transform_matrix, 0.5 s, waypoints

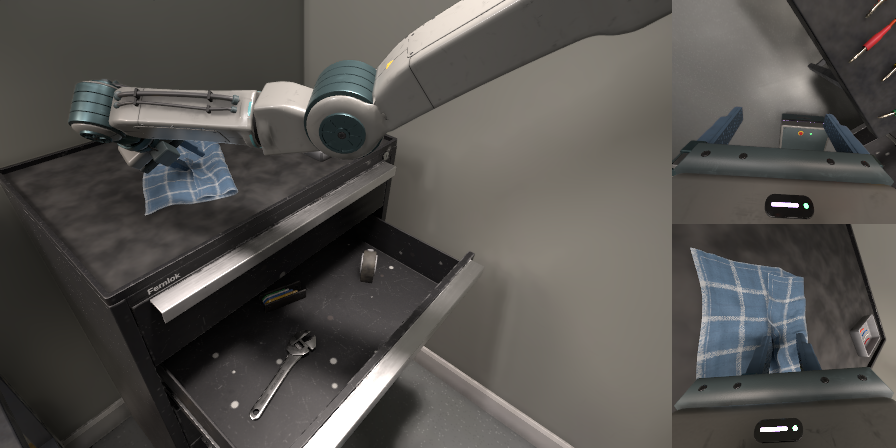R 654 -582 338, -34 -64 -69, -76 -26 60, 32. L 724 239 342, 0 0 -100, 0 -100 0, 110. Camera 435 113 715, -8 -78 -61, -100 7 5
right matrix: 0.561 -0.756 -0.336 0.654 -0.728 -0.257 -0.636 -0.582 0.395 0.602 -0.694 0.338; gripper: 0.032
left matrix: 1.000 0.000 -0.002 0.724 0.000 -1.000 0.002 0.239 -0.002 -0.002 -1.000 0.342; gripper: 0.110

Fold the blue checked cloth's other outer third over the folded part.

right matrix: 0.416 -0.905 -0.084 0.692 -0.777 -0.307 -0.550 -0.553 0.472 0.294 -0.831 0.377
left matrix: 1.000 0.000 -0.001 0.724 0.000 -1.000 0.001 0.239 -0.001 -0.001 -1.000 0.342
